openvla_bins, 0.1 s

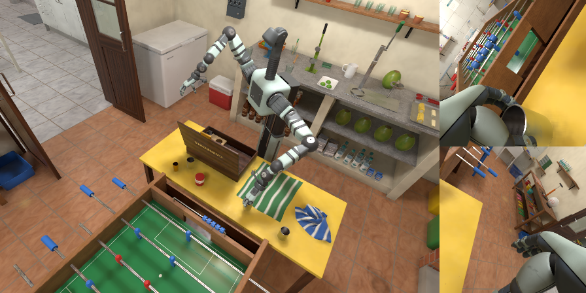R -218 -374 1698, -8 70 71, -92 21 -31, 81, tips 13 -10 103, 18 89 104, 3 90 105, -11 90 102. L 163 316 1381, -9 70 71, 70 -47 54, 42, tips 13 -10 105, 20 -64 105, 5 -66 105, -8 -34 49. Base. Camera 1281, 8 -70 -71

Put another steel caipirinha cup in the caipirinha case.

128 128 128 128 128 128 255 128 128 128 128 128 128 128 128 128 128 128 128 125 109 127 126 137 137 87 128 128 128 128 128 128 128 128 128 128 128 128 128 128 128
